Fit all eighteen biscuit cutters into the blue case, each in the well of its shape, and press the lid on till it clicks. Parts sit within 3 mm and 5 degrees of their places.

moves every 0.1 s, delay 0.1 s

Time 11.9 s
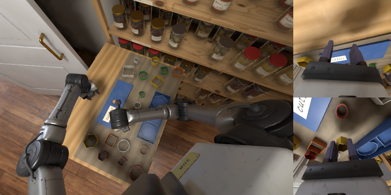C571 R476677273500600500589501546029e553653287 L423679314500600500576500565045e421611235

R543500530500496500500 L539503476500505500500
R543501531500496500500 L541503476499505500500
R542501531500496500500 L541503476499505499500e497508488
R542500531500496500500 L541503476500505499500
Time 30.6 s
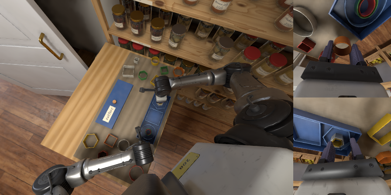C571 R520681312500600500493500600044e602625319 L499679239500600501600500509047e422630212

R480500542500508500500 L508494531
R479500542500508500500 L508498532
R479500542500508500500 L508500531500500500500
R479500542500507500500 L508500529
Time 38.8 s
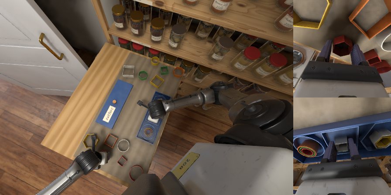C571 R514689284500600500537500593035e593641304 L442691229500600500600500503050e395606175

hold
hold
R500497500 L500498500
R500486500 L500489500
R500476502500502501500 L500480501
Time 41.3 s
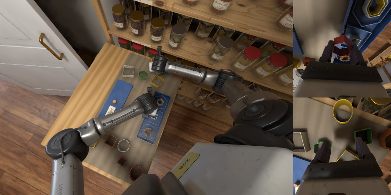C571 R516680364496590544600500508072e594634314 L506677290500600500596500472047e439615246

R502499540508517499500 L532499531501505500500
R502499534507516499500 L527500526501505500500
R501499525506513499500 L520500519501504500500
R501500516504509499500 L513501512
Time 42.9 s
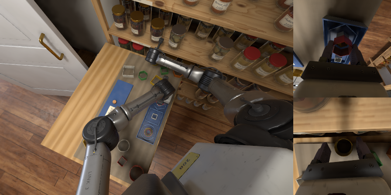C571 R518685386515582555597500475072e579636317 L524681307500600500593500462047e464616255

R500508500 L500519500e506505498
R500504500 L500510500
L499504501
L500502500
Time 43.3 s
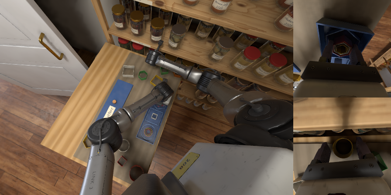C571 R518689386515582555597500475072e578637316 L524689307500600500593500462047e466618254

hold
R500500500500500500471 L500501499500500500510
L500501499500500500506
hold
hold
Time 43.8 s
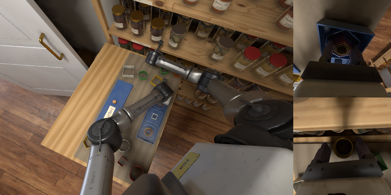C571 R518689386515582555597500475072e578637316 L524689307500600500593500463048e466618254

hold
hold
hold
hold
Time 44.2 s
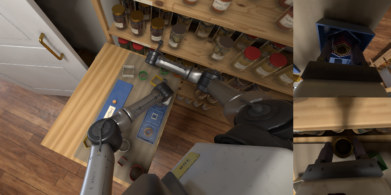C571 R518689386515582555597500475056e578637316 L523689307500600500593500462053e466618254

R500499500 L500498500
R500490500 L500486500
R500479499 L499476499
R499473491500496500500 L494480492500502500500
R498473480500492500500 L488491482500503500500
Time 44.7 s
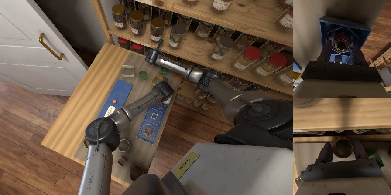C571 R517684385515582555597500475056e579636317 L523684306500600500593500462053e464616254

R496480466500490500500e523497497 L480498470499503500500
R494487457500490500500e521499493 L476500463499503500500
R494494453500491500500e518503489 L474500461500503500500
R494499451500491500500e515505487 L473501459500503500500
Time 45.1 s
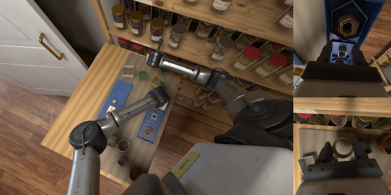C571 R516675373507582557599500488056e588635315 L516681295500600500591500458053e450617250

R494501450500490500500 L473501458499504500500
R494501450500490500500 L473500459499504500500e464497479
R494501451500490500500 L473500459500503500500e465496478
R493501451500490500500 L473501459500503500500
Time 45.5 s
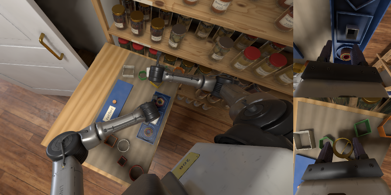C571 R514675351499582558600500502056e595637310 L505681277500600500589500453053e434617241

R494501451499491500500 L473501459499503500500
R494500451499491500500 L473500459499503500500
R494500451500490500500e502507487 L473500459500504500500
R493500450500490500500e501507487 L473501459500504500500
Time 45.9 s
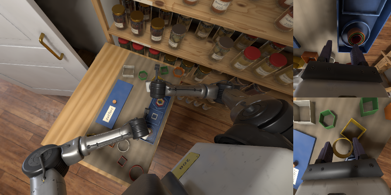C571 R511675330490582556599500517056e597641303 L493681260500600500586500450053e420616229

R494501451500490500500e499509486 L474501459499503500500
R494501451500490500500e497510484 L474500459499503500500
R494500451500490500500e496511483 L473500460500503501500
R494500451500491500500e495510482 L473500460500503501500
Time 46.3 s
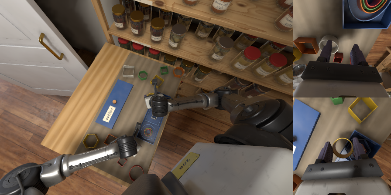C571 R509675309482582554595500531056e597644297 L482681242501600500584500445053e408613214

R494500451500491500500 L476500463500503500500
R494500451500490500500 L480500469500503500500e484488470
R494501450500490500500 L486501477499503500500
R494500452500490500500 L491501486499502500500
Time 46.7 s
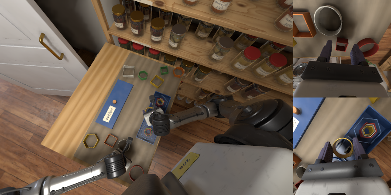C571 R506675287474582551589500545056e595649289 L472681226500600501581500441053e399608199

R495500456500490499500 L495506493
R495500463500491500500e492507487 L498511498
R497501473500493500500e494504493 L500509500
R498501483499494500500
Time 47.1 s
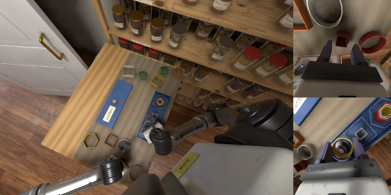C571 R504675268467582547582500557056e592653281 L469684222500600500580500440053e398608195

R499505491
R500509497
R500507500
hold
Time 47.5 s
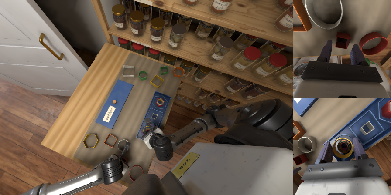C571 R503677263465582545579500561056e591653279 L469685222500600500580500440053e398608195

hold
hold
R501504499 L501506501500501500500
R501509499 L501512501
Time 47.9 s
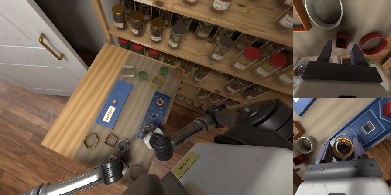C571 R503677263465582545579500561056e591653279 L469685222500600500580500440053e398608195

R501517499 L501514501
R500523499 L501512500e503509494
R500519500 L500508500e503509490
R500511500 L500504500e502507490
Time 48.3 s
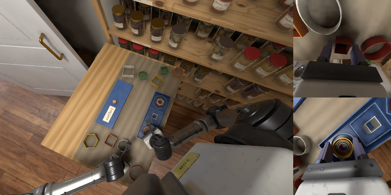C571 R504685263465582545579500561056e593653278 L470690222500600500579500439053e400612195

R500505500
hold
hold
R500500500500500500510 L500500499500500500472
R500500500500500500506
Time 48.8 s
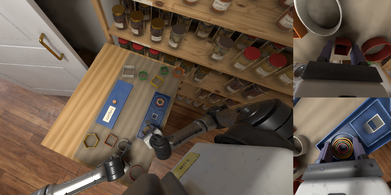C571 R504687263465582545579500561056e593653278 L469691223500600500579500439053e400614192

hold
hold
hold
hold
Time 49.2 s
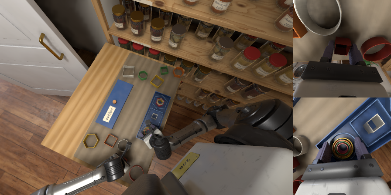C571 R504687263465582545579500561062e593653278 L470691222500600500579500439040e400614192

hold
hold
R500493500 L500494500
R500480500 L500484500
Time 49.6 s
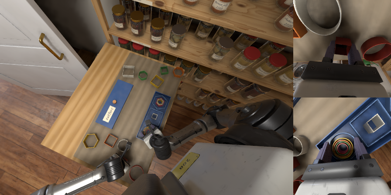C571 R504687263465582545579500561062e593653278 L470691222500600500579500439038e400614192

R499477506499500499500e496500507 L500476502
R498486516496499497500 L502473504
R497495530494498495510 L508476512500498500500
R497500540493498494500 L516482522500497500500
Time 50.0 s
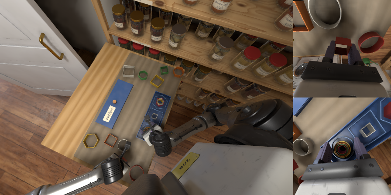C571 R503680267467585541578500562062e592652282 L470680223500600500580500440038e398610193

R497501547493498495500 L523490531500496500500
R497501550494498495500e500485536 L528497538500495500500e521512543
R496501551494498494500 L531500541500495500500e526513544
R496501551493498494500 L530500542501496500500e528511541
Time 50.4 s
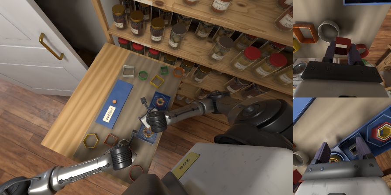C571 R502680287473591532576500564072e592647295 L480677237500600500583500445038e404613207

R496500550493499495500 L530500541501496500500e529509538
R496501550494499495500 L530500541500495500500
R496501550494498495500 L531500541500495500500
R496500550493498494500 L531500541500496499500
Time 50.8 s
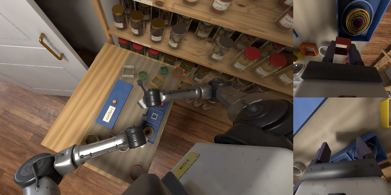C571 R500681309480595522575500566072e590640308 L493677255500600499587500451038e417617224

R496500550493498494500 L530500541501496500500
R496501550494498495500 L529499541501495500500
R496501550494498495500 L528499539501495500500e533500526
R496501550494498494500 L526500534500496500500e530499523
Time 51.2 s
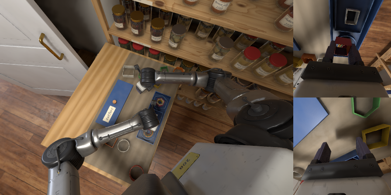C571 R498681331488599512573500569072e585634317 L506677273500600500590500457038e432620236

R496500547494498494500 L519500527500496500500e524499517
R497500541494499494500 L513500518500497500500
R497500531495499495500 L507503510501498500500
R498500522496499496500 L503508504
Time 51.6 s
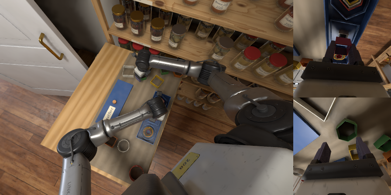C571 R496681350497600503571501570072e577629324 L514677284500600500592500462038e442619244

R499504512498499497500 L501509500
R500510505
R500511501 L500501499
hold
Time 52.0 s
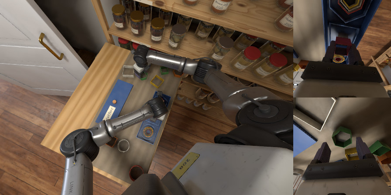C571 R496684355500600500570500571072e572628326 L514679284500600500593500462038e444621244

R500501500
hold
hold
R500506500 L500504500
R500512501500501500500 L500508501500499500500
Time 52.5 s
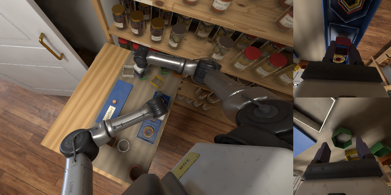C571 R496684355500600500570500571072e571629325 L514679284500600500593500462038e444621244

R500514500 L501517500
R500512500 L500524500
R500508500 L500520500
R500504500 L500511500
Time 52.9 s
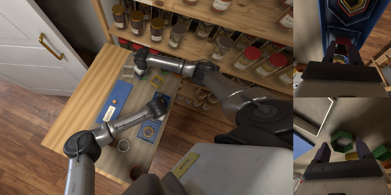C571 R496689355500600500571500570072e570630324 L514686284500600500593500463038e446624243

hold
hold
R500500500500500500471 L500501500500500500510
L500501500500500500506
hold
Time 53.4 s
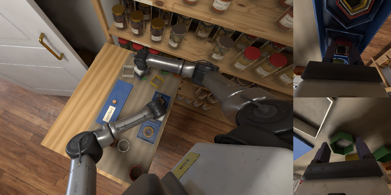C571 R496691355500600500571500570072e570630324 L514689284500600500593500463038e447625242

hold
hold
hold
R500498500 L500498500
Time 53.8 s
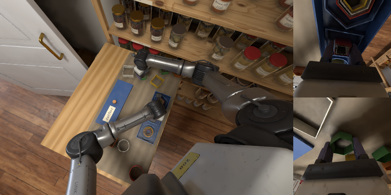C571 R496691355500600500571500570056e570630324 L514689284500600500593500463044e447625242

R500490500 L500486500
R501480499 L498476499500501500500
R504473494500501500500 L492480494500506500500
R508473486 L486490487500513500537
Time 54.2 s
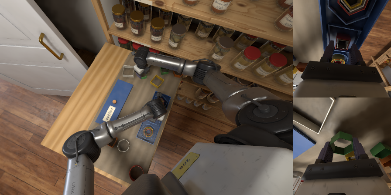C571 R496685355500600500571500570056e571629325 L514682284500600500592500461044e445623243

R514480473499502500500 L480497480500516500500e475489494
R520487464499503500500 L476500477500517500500
R523494460500503500500 L474501476499517500500
R524499459500502500500 L474501476499516500500
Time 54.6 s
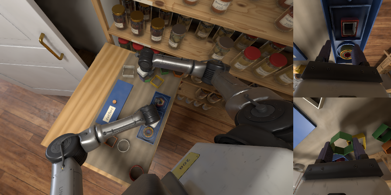C571 R503677343500600500574500568056e581629324 L505681275500600501580500440062e435619240

R524501458499502499500e528500490 L474500476500516500500
R524501458499503499500e527499490 L474500476500517500500
R523501458500503500500 L474500476500517500500
R523501458500503500500 L474500475499516500500
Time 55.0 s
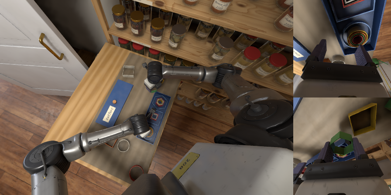C571 R513677325500600500576500565056e593629320 L494681265500600501563500422081e423614233

R521500462 L474500475499516500500
R518500469499502500500 L474500477500516500500
R513500478499502500500 L474500477500516500500e477483484
R509501485500502500500 L474500476500516500500
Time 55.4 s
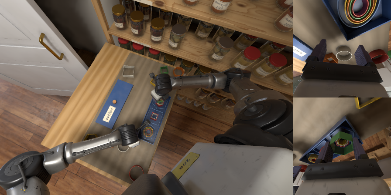C571 R522677310500600500578500562056e603629315 L482681254500600500543500409081e412609226

R504505492 L475500477500517500500
R501509497 L477500479499516500500
R500508499 L482500484499513500500
L489501490500509500500
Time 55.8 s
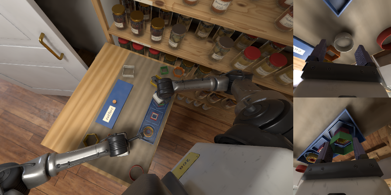C571 R523679307500600500579500561056e605630313 L472681245500600500520500402081e404602218

L495507495500505501500
L498511498
L500508500500500500500
hold
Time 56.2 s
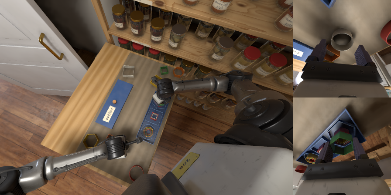C571 R523679307500600500579500561056e605630312 L470684243500600500513500401081e402601216

hold
L500500500
L500501500
R500503501 L500507500
R500508501 L500512500
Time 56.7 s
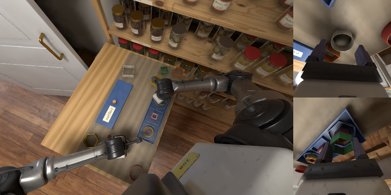C571 R523679307500600500579500561056e605630312 L470685243500600500513500401081e402601216

R500518500 L501513499
R500524499 L500512499
R500519499 L500508500
R500511501 L500504500
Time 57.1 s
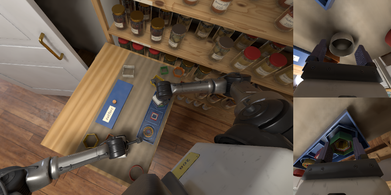C571 R523687307500600500579500561056e605632311 L470690243500600500513500401081e403605215

hold
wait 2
R500501499500500500510 L500500500500500500471
R500501499500500500506
hold
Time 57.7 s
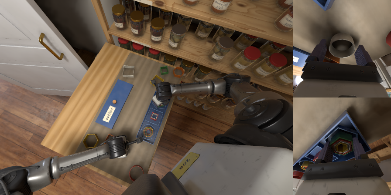C571 R523689307500600500579500561056e604632310 L470691243500600500513500401081e404605215

hold
hold
hold
hold
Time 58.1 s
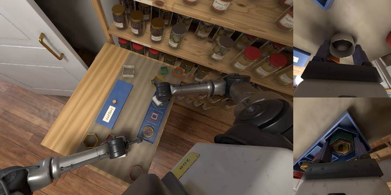C571 R523689307500600500579500561062e604633310 L470691243500600500513500401065e404605215

hold
R500492500 L500494500
R500479501 L500484500
R503476506500501500500 L504476503e496485507
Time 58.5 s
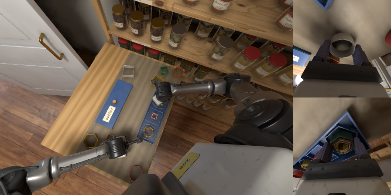C571 R523687307500600500579500561062e604632310 L470689242500600500513500401065e404605215

R508485514501504501500 L511472507
R515494523502506501519 L521475512
R522499531503507501500 L529483515
R524500536503507502500 L533491518
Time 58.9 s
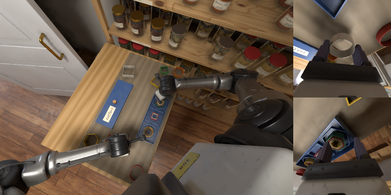C571 R528681314499600502583500556062e609627313 L476678246500600500513500401065e404600221

R524500538503507502500 L535497518
R524500537503507502500 L535499518
R524500537503507502500 L534500518
R524500537503507501500 L533500518
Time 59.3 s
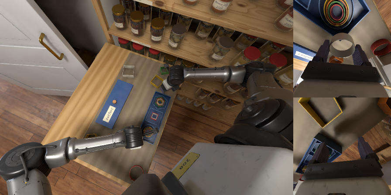C571 R538681330496600507588500547081e618617315 L491677254500600500513500401065e415604233

R523499537503507501500 L531500517e527506522
R523499536503507501500 L525500513
R524500537503507501500 L517500509
R522500535503507501500 L510503506
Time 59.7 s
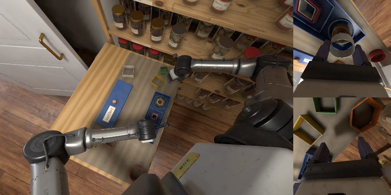C571 R548681346496599511593500538081e623609317 L503677260500600500513500401065e426607242

R520500531503507501500 L504508503
R516500525503506501500 L501509500
R511500517502504501500
R506503510501503500500
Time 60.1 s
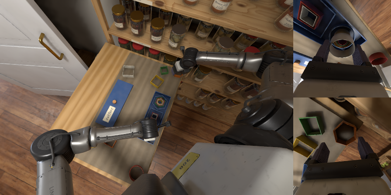C571 R556681358495599516596500529081e625603318 L505679261500600500513500401065e429609243

R503509505
R500511501
R500506499
hold
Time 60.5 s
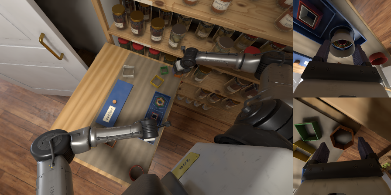C571 R557684360496599516596500527081e625605318 L505679261500600500513500401065e429609243

hold
hold
R500506500 L500504500
R500512501e497505500 L500508500
